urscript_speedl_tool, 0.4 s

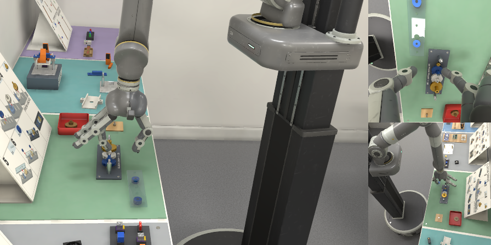R -114 645 1180, -5 100 0, -98 -5 -17, 56, tips 0 -41 176, 30 124 157, 0 38 178, -30 122 159. Camera 1502, 4 43 90, 100 -10 0

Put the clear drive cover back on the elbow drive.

speedl(in_tool([0.204, -0.070, 0.034, 0.03, 0.00, 0.03]), a=5)
rq_move(161)
set_thumb([0.000, 0.000, 0.000])
set_index([0.000, 0.000, 0.000])
set_middle([0.000, 0.000, 0.000])
set_ring([0.000, -0.005, 0.001])
